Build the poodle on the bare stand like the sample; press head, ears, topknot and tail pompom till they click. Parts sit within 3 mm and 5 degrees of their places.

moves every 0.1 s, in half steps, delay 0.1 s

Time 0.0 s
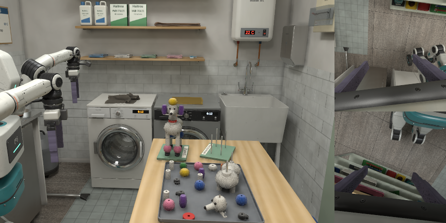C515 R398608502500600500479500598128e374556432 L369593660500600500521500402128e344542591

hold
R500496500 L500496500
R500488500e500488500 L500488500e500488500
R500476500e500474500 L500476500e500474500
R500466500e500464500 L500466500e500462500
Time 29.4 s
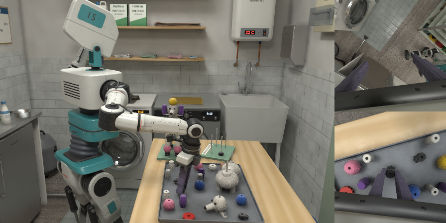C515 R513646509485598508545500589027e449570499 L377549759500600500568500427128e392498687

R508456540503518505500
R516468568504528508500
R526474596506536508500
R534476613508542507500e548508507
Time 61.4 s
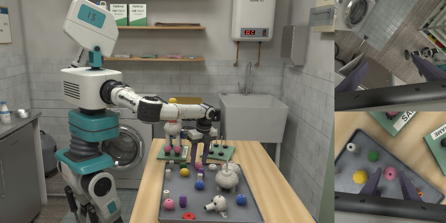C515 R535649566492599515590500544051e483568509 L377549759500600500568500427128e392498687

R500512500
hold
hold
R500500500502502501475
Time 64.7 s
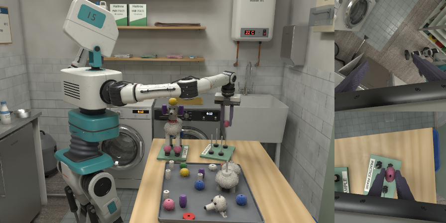C515 R580619629505598517595500468029e521558566 L378549759500600500568500427128e392498687

hold
hold
R500512500
R502524501500498500500
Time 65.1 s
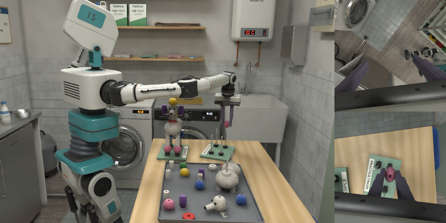C515 R580620629506598517595500467029e521558566 L377549759500600500568500427128e392498687

R502526501
R500520500
R498524499
R501540498
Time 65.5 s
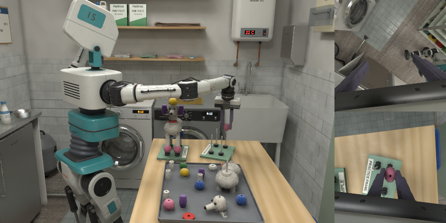C515 R580625629506598517595500468031e522560566 L377549759500600500568500427128e392498687

R500556500500500500500
R500564500
R500566500
R500560500
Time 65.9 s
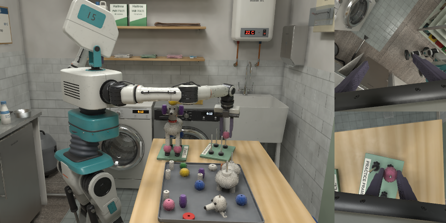C515 R580638629506598517595500468037e522565566 L377549759500600500568500427128e392498687

R500544500
R500530500
R500514500
hold
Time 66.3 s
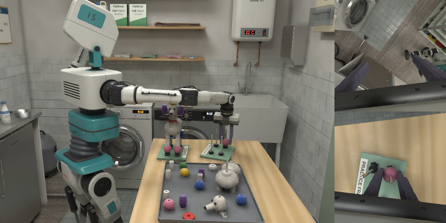C515 R580645629506598517595500468040e522568567 L377549759500600500568500427128e392498687

hold
R500502500500500500511
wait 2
R502502501
hold
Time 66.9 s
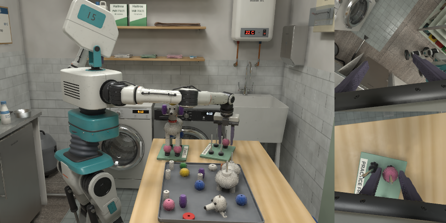C515 R580646629506598517595500468051e522568567 L378549759500600500568500427128e392498687

R499498502
hold
R500498500
R500494500
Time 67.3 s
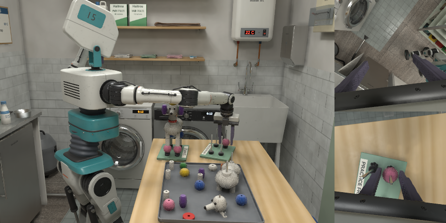C515 R580646629506598517595500468051e522568567 L377549759500600500568500427128e392498687

R500472500
R500448500
R500426500
R499414497
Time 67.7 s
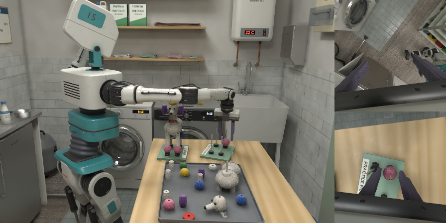C515 R580635629506598517595499468051e522564566 L377549759500600500568500427128e392498687

R497422495502500501500
R494440486504500499480
R487458462509500497500
R477468438514500496500
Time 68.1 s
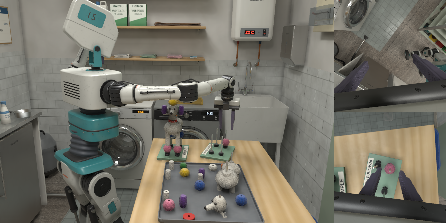C515 R578621625508598521595499468043e520560558 L378549759500600500568500427128e392498687

R466476414519500493500
R459484397521500494500
R453492389520500496500
R449500388518498497500
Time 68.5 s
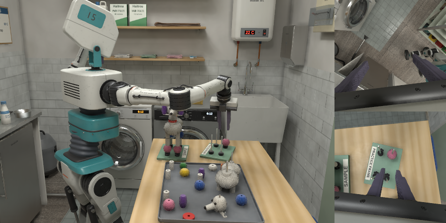C515 R570617604513593535595499468031e507564530 L377549759500600500568500427128e392498687

R444510390513498498500
R442522390507500498500e406530420
R442530390502500501500e411532437
R440534389497500503500e412526447
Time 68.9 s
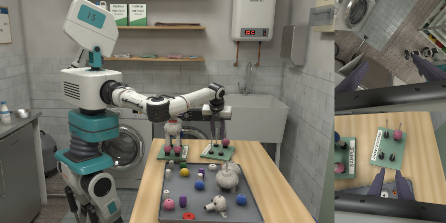C515 R558621580515590541595499468031e486571511 L377549759500600500568500427128e391498687

R442536390490500505500e422518461
R441538387486500506500
R443538386483500507500
R445540387479500508500e443502482
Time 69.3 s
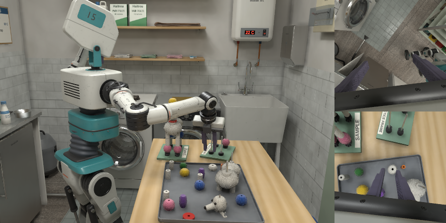C515 R545629555512594533595499468031e468573503 L377549759500600500568500427128e392498687

R453538397479500508500
R460536412481500509500
R472534437483500507500
R482528463488500505500
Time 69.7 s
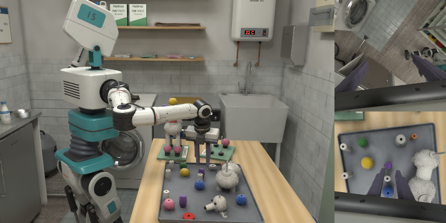C515 R536637536506598519595500468031e460572501 L377549759500600500568500427128e392497687

R493516483
hold
hold
hold
R497514501498500499500e502506501
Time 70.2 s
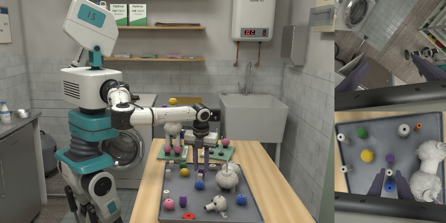C515 R535639534506598517595500468031e459572501 L377549759500600500568500427128e392497687

R496528501e500506500
R496536501e499510502
R500536500500500500500 Le503494499
R500532500e502504501
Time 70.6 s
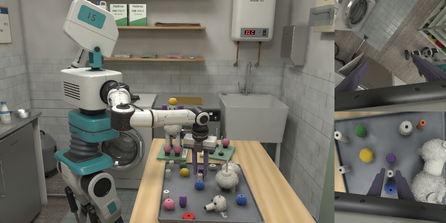C515 R534645535506599516595500468031e459574501 L377548759500600500568500427128e392497687

R500524500e504496499
Re500498500
R500502500
hold
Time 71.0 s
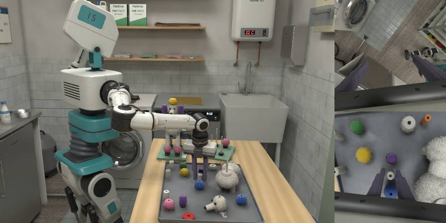C515 R535649535506599516595500468031e460574501 L377548759500600500568500427128e392497687

R500502500500500500480
hold
hold
hold
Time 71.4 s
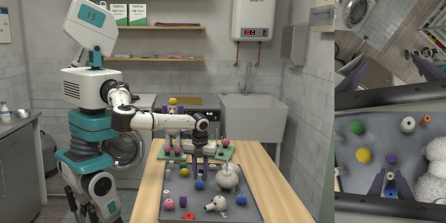C515 R535650534506599516595500468031e460574501 L377549759500600500568500427128e392497687

hold
hold
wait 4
R500476500
R500452500
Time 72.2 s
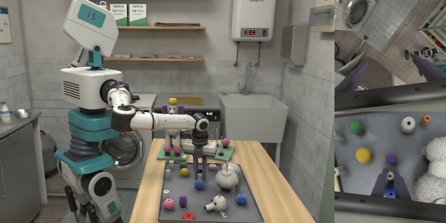C515 R535649534506599516595500468021e459573501 L377549759500600500568500427128e392497687

R501434504507500498500
R505426512514500496500e488506498
R512432529521500494500
R524448551526500491500
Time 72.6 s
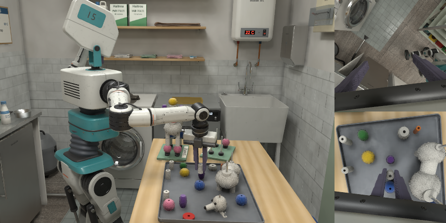C515 R535634536508597523595499468021e458574501 L377549759500600500568500427128e392497687

R538466579533500489500
R551478600535500488500e531528510
R561482607531500489500
R569480607526500491500
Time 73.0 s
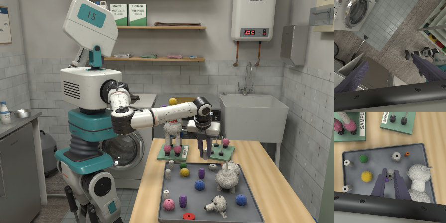C515 R544627554515588545595500468021e464578503 L377549759500600500568500427128e392498687

R574478599514500494500e578490524
R578474593e594482536
R569470593491500501500
R557468593479500506500
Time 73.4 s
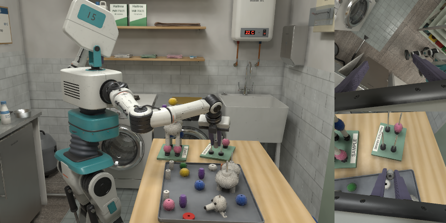C515 R560622576517584552595500468021e484573510 L378549759500600500568500427128e392498687

R540466594470500508500
R526468592465502510500
R517478581465502510500
R511492564470500509500
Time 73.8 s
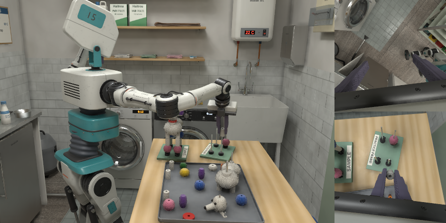C515 R568615596511594531595500468021e507563530 L377549759500600500568500427128e392498687

R506510542477500507500
R502522520484500505500
R500518506
hold
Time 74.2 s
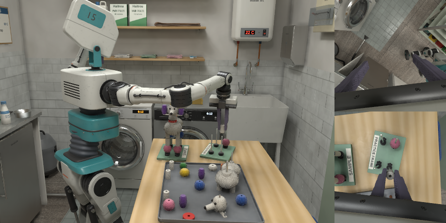C515 R569618604505599516595500468021e513561540 L378549759500600500568500427128e392498687

hold
hold
R500510500
R500520500
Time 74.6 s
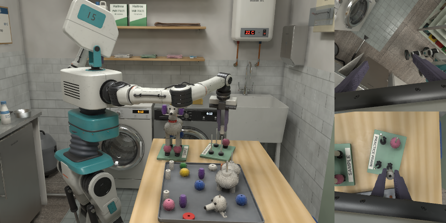C515 R569618604506599516595500468021e513561540 L377549759500600500568500427128e392498687

R501522498498500499500
R500520500
R500526500
R500538500
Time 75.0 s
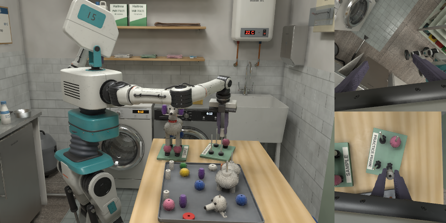C515 R569623604506599515595499468021e513562540 L377549759500600500568500427128e392498687

R500552500e497502497
R500564500
R502564501
R500558500
